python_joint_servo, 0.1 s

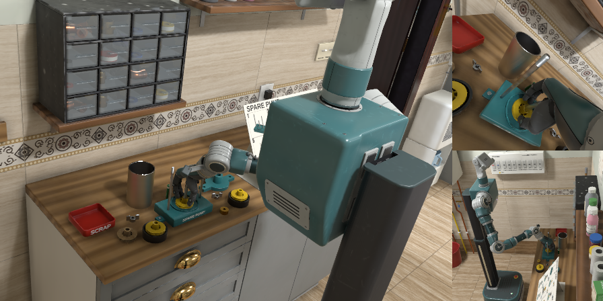R joints 22 31 -44 98 11 -66 46, 539 -110 903, 1 -1 -100, 100 1 1, 33, tips 16 20 124, 23 68 125, 6 68 126, -10 41 61, -22 40 55. Torso joints 869. Base. Camera -349 691 1721, 60 -65 -47, -66 -73 15
arm.servo_j([0.380, 0.535, -0.765, 1.718, 0.183, -1.153, 0.800])
arm.gripper.move(0.033)
arm.move_thumb(0.016, 0.020, 0.124)
arm.move_index(0.023, 0.068, 0.125)
arm.move_middle(0.006, 0.068, 0.126)
arm.move_ring(-0.010, 0.041, 0.061)
arm.move_little(-0.022, 0.040, 0.055)
torso.move(0.869)
base.move(0.000, 0.000, 0.000)

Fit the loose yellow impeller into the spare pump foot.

arm.servo_j([0.388, 0.543, -0.757, 1.747, 0.197, -1.182, 0.795])
arm.gripper.move(0.031)
arm.move_thumb(0.016, 0.024, 0.124)
arm.move_index(0.023, 0.069, 0.125)
arm.move_middle(0.006, 0.070, 0.125)
arm.move_ring(-0.010, 0.039, 0.064)
arm.move_little(-0.022, 0.039, 0.058)
